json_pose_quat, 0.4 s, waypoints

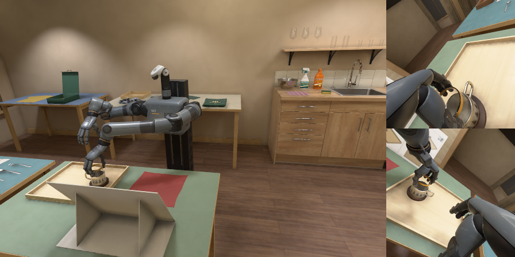R 469 -319 184, -1 -1 -100, 100 1 -1, 96, tips 17 -13 122, 29 106 123, 6 107 125, -18 107 121. L 641 -151 99, -1 1 -100, -93 36 1, 60, tips 17 -10 124, 27 -86 125, 6 -86 125, -15 -79 121. Base. Camera 1426 697 704, -88 -32 -36, -33 94 -3
{"right": {"position": [0.469, -0.319, 0.184], "rotation": [0.000, -0.703, -0.711, 0.005], "gripper": 0.096, "thumb": [0.017, -0.013, 0.122], "index": [0.029, 0.106, 0.123], "middle": [0.006, 0.107, 0.125], "ring": [-0.018, 0.107, 0.121]}, "left": {"position": [0.641, -0.151, 0.099], "rotation": [0.002, 0.565, -0.825, -0.006], "gripper": 0.060, "thumb": [0.017, -0.010, 0.124], "index": [0.027, -0.086, 0.125], "middle": [0.006, -0.086, 0.125], "ring": [-0.015, -0.079, 0.121]}, "base": [0.000, 0.000, 0.000]}

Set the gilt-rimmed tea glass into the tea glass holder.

{"right": {"position": [0.470, -0.319, 0.183], "index": [0.029, 0.106, 0.124], "ring": [-0.018, 0.106, 0.121]}, "left": {"position": [0.641, -0.150, 0.097], "rotation": [0.005, 0.565, -0.825, -0.010], "gripper": 0.075, "thumb": [0.017, 0.000, 0.124], "index": [0.028, -0.096, 0.125], "middle": [0.006, -0.096, 0.125], "ring": [-0.017, -0.091, 0.121]}}
